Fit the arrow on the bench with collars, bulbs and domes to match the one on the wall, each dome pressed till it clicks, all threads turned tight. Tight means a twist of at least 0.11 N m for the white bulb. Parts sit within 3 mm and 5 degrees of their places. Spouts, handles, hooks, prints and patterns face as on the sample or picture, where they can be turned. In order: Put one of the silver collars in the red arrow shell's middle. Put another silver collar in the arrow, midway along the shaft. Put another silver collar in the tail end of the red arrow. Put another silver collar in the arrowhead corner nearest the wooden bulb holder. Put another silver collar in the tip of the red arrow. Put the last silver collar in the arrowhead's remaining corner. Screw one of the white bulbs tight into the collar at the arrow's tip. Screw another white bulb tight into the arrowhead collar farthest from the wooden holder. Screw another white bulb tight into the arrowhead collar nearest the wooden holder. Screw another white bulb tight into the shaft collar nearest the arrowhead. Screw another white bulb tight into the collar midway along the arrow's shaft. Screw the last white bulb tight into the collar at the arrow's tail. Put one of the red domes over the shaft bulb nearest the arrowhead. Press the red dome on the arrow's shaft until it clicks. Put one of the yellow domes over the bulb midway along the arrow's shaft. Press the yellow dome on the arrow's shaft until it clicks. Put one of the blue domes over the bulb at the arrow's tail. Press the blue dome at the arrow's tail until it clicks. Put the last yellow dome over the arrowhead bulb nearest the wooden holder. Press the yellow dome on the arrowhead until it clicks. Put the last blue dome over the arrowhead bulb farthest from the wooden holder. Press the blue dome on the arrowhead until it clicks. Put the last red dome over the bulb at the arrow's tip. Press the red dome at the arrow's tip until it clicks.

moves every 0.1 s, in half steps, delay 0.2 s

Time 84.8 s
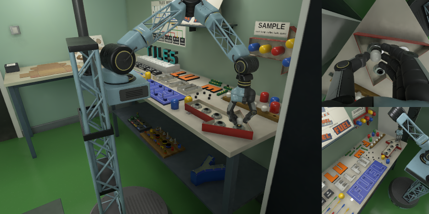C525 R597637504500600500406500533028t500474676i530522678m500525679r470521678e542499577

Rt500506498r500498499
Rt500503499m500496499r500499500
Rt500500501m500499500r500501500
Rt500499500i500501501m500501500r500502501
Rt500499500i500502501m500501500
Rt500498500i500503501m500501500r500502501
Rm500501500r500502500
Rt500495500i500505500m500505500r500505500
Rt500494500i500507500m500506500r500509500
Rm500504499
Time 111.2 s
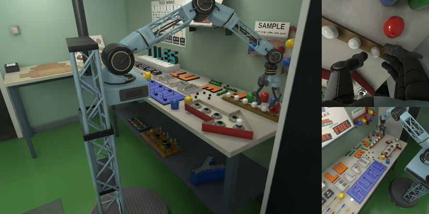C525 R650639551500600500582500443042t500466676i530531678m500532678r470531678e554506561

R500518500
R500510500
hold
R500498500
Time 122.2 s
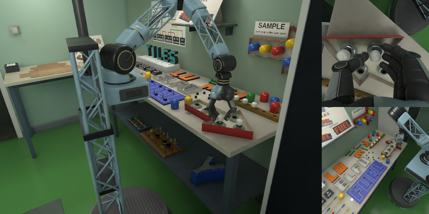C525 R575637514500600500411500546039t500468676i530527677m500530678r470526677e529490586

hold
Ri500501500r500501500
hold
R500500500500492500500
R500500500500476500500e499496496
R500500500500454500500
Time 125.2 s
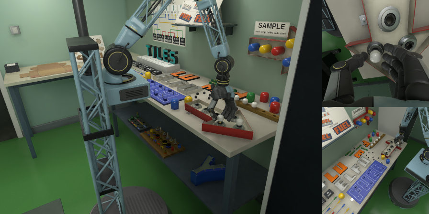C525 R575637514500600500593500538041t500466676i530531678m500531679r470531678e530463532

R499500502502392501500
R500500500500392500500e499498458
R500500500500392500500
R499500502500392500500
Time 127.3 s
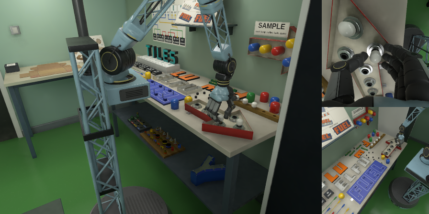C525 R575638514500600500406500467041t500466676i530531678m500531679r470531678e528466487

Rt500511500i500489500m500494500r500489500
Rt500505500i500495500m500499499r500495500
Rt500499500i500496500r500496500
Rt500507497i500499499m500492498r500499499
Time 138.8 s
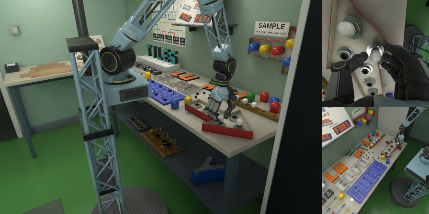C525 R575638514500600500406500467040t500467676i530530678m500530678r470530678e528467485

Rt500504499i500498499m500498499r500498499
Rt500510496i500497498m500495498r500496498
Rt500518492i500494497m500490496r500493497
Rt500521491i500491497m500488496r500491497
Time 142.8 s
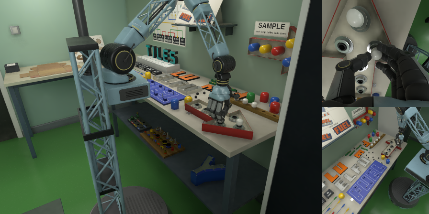C525 R575638516500600501413500451023t500478675i530512676m500525679r470513676e530478571

R501500482498562499500
R499500481498546499500m500490497
R497500482498528499500
Rt500511496
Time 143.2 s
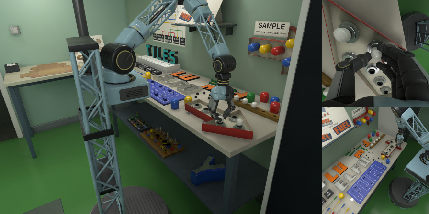C525 R576638516500600501400500497023t500478675i530512675m500524679r470513676e530483577

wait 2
Rt500507497m500493498
Rt500502500i500501500m500498500
Rt500499500m500501500
Rr500501500
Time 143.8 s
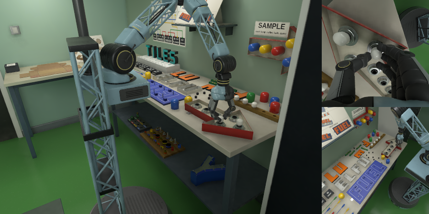C525 R576638516500600500400500504024t500478675i530512675m500525679r470513676e530484578

Rt500501499i500501500m500501500r500502500
Rt500501499i500502500m500501500r500502500
R497500497500502500500t500499499i500504500m500504499r500504500
R499500498t500494499i500511501m500506499r500511501
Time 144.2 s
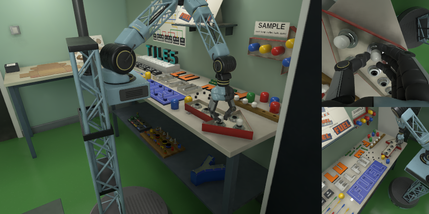C525 R575638514500600500400500505029t500474676i530513676m500526679r470514676e530484578

Rt500490499i500515502m500507499r500515501
Ri500513502m500504499r500513501
Rt500496500i500509501m500500499r500508501
Ri500504501m500499500
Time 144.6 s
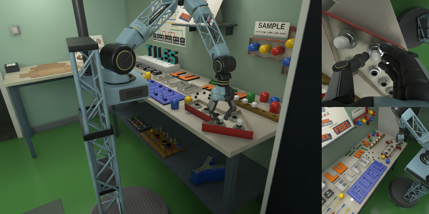C525 R575638514500600500400500506039t500470675i530522676m500531679r470523677e530484578

Rt500501501
hold
R500496500i500501500
R500486500
R503474503500494500500e483488508
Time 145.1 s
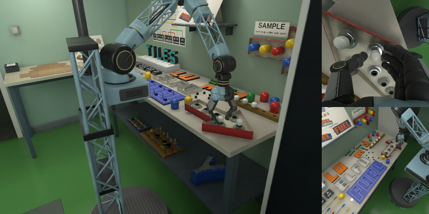C525 R575638514500600500400500506043t500466676i530531678m500532678r470531678e530484578

R512458509500480500500
R527450522500460500500
R545462533500436500500
R557480543499418502500
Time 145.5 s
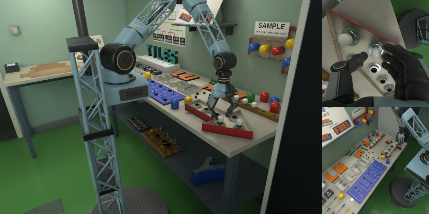C525 R577631516500600500400500496043t500466676i530532678m500532678r470531678e525479579

R563494549499408502500
R565498551500404500500e508500488
R565498551500404500500
R565500551500404500500
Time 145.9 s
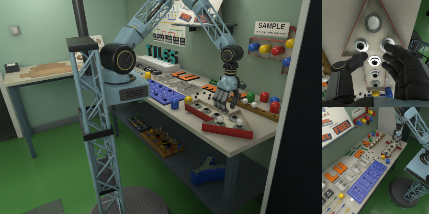C525 R587627523499600500415499447043t500466676i530532678m500532678r470531678e525477577

R565500551502404501500
R565500549502404499500
R565500551502404499500
R565500551502404499500e524512482
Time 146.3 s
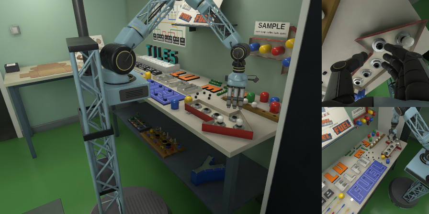C525 R601627534499600499471499404043t500466676i530532678m500532678r470531678e528478573

R565500551500404500500e526516482
R565500551500404500500e527516478
R565500551502404499500e530518475
R565500551502404499500e530520475
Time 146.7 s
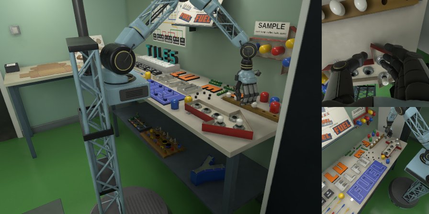C525 R616627547499600499549500413043t500466676i530532678m500532678r470531678e535481568

R563500550500404500500
R563504549500406500500
R560514547502412501500
R552524539502424499500
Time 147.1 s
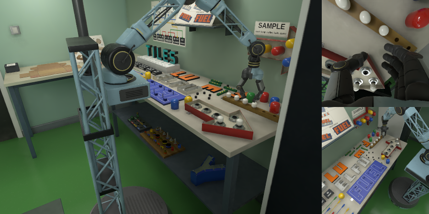C525 R630627557499600499594500466043t500466676i530532678m500532678r470531678e541487563

R538526529502446499500
R522522518501466498500
R508516508
R500510500
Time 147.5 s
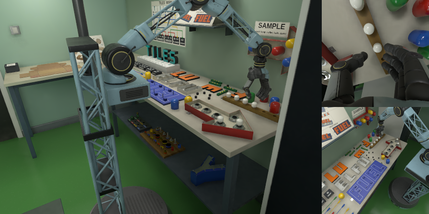C525 R639631564499600500599501512043t500466676i530532678m500532678r470531678e547493560

R498504499
R500502500
R500502500500500500500
hold
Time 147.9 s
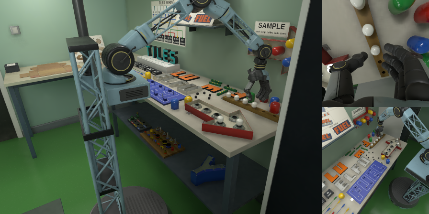C525 R640633565500600500598500518043t500466676i530532678m500532678r470531678e548495560

hold
R500516500
R500532500
R500538500
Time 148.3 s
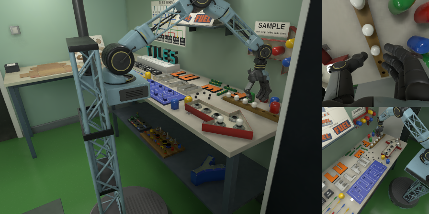C525 R640634565500600500598500518043t500466676i530532678m500532678r470531678e548495560

R500530500
R498522499
R500516500
R500510500
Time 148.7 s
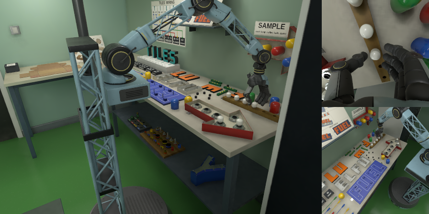C525 R640641565500600500598500518043t500466676i530532678m500532678r470531678e551500560

hold
hold
Rt500502500i500498500m500498500r500499500
Rt500506500i500495500m500495500r500496500
Rm500495500
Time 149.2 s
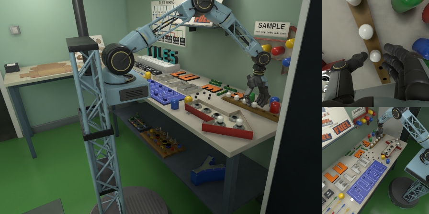C525 R640643566500600500598500518042t500466676i530532678m500532678r470531678e551500560

Rt500506500i500495500m500495500r500496500
Rt500506500i500495500m500495500r500496500
Ri500495500m500495500r500496500
Rt500501500m500499500r500496500
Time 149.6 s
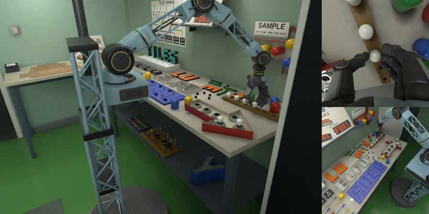C525 R640643566500600500598500518031t500472676i530526678m500526678r470527678e551500560

Rt500504499i500499500m500497499r500499500
Rt500509497i500498499m500495498r500498499
Rt500513495i500496498m500493497r500497498
Rt500511496m500492498r500497499
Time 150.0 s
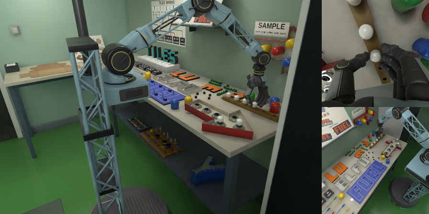C525 R640643566500600500598500518028t500474676i530523678m500526679r470523678e551500560

R500490500t500510496i500496499m500489497r500497499
R501478498500498500500t500509498m500487497r500497500
R495456495500492500500
R488442491500480500500t500508498
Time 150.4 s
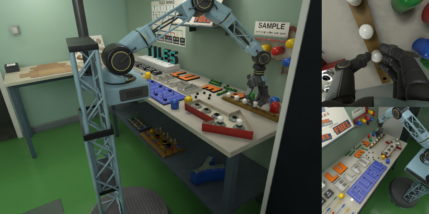C525 R640641565500600500598500519026t500478675i530518676m500528679r470520676e551499560

R477438479502460501500t500507498m500488497
R467450470501440502500t500505499i500501501m500490498r500501501e475442462
R459468462499424502500t500503499i500502501m500491498r500502501
R453486460499416502500t500502500i500503501r500503501
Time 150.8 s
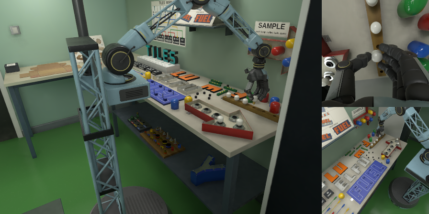C525 R637630562500600500592500539026t500478675i530517676m500528679r470518676e547491556

R451496458500412500500t500501500m500492498
R452498456500410500500t500501500i500503501m500493498r500503501
R452498456499410502500t500501499
R450500457499412502500
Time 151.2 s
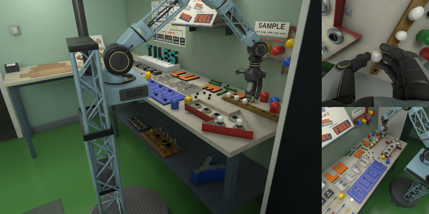C525 R627627554501600500552499585027t500477676i530520677m500527679r470521677e543481545

R450502455499412502500m500495499r500501500
R452500456500412500500m500495499
R451498458500412500500t500504499i500499500m500493499r500499500
R451498458499412502500t500506499m500492498
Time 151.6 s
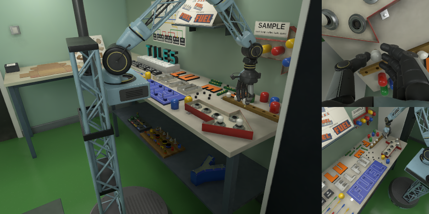C525 R617628544500600500490500599028t500475676i530522678m500526679r470523678e541474531

R450500457499410502500t500506498r500498499
R452500456499412502500m500493498e482482437
R455500459500418500500t500504499m500494498r500500499e482486443
R461502467502428501500t500502499i500501500r500501500e485490448
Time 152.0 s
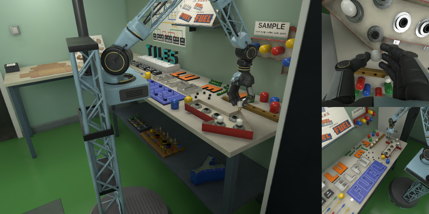C525 R605627534500600499425501567027t500476676i530521678m500526679r470521677e536468514

R471504476501448502500m500494498r500502501e490496460
R481506485499470502500e496500476
R491508493500486500500t500505499i500499500m500493498r500500501
R498508499500496500500t500507498i500498499m500492498r500498499
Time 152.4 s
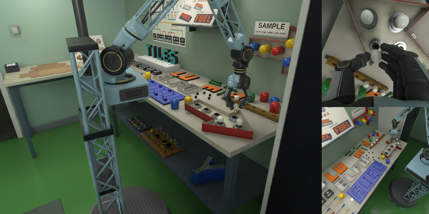C525 R599628529500600500406500534028t500475676i530521678m500526679r470522678e534467506

R500506500
Rm500493498
Rt500505499
R500500500500500500500r500501500
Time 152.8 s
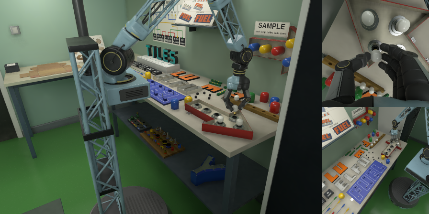C525 R599630528500600500405500530027t500476676i530520677m500526679r470521677e534467505

Rt500504499i500501500
hold
Rm500493498
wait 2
R500508500m500492498
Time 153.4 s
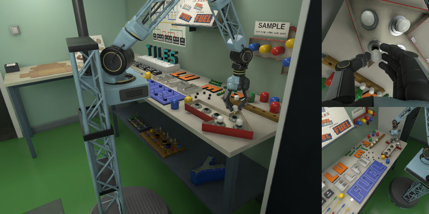C525 R599630528500600500405500530027t500476676i530521677m500526679r470522677e534467505

R500518500
R500522500
R500520500
R498516499
R498512499
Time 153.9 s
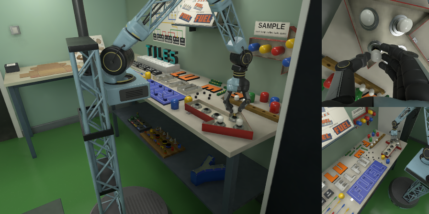C525 R599633528500600500405500530027t500476676i530521677m500526679r470522677e537470505

R500510500
R500508500500502500500
R498506499500514500500t500506498
R500504500500532500500t500507497i500499500
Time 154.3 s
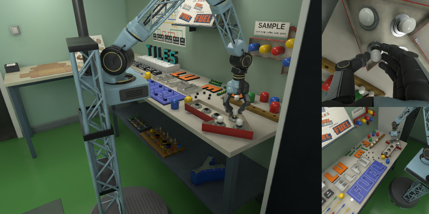C525 R599636528500600500405500531027t500475677i530521677m500524678r470522677e538471505

R500504500500556500500t500507498r500499500
R498504499500578500500t500508498
R498504501500596500500t500508498i500499500m500492498r500498500
R498504501498608499500
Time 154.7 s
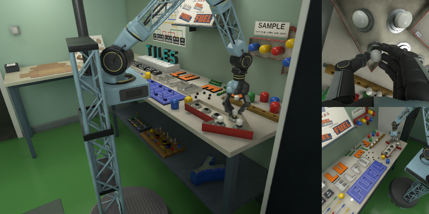C525 R599636528500600500414500551027t500475676i530520677m500525678r470522677e538471508

R498504501498612499500m500493498e498498568
R499504502500612500500t500507498r500501500
R499504502500614500500i500501500m500494499
R499504502500614500500t500506498
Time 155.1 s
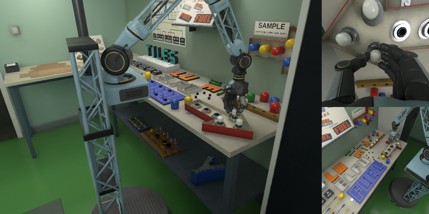C525 R599636528500600500471500596026t500475676i530519677m500525678r470520677e537469519

R499502502500614500500m500494499
R499502502500612500500e498508568
R500504500499612502500t500507498
R501502502498614501500t500508498i500499500m500493499
